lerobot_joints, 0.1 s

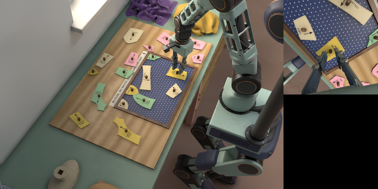R joints -12 19 -39 135 23 32 -115, 334 -134 55, 0 0 -100, 94 -35 0, 28. Torso joints 268. Base. Camera 62 887 1220, 25 -55 -80, -91 -42 0
{"j1.pos": -11.9, "j2.pos": 19.1, "j3.pos": -39.2, "j4.pos": 134.9, "j5.pos": 22.9, "j6.pos": 32.1, "j7.pos": -114.8, "grip.pos": 20, "t1.pos": 268.1, "forward.pos": 0.0, "left.pos": 0.0, "turn_left.pos": 0.0}

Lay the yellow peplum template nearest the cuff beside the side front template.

{"j1.pos": -9.9, "j2.pos": 20.9, "j3.pos": -37.0, "j4.pos": 135.2, "j5.pos": 25.3, "j6.pos": 30.2, "j7.pos": -116.9, "grip.pos": 20, "t1.pos": 268.2, "forward.pos": 0.0, "left.pos": 0.0, "turn_left.pos": 0.0}
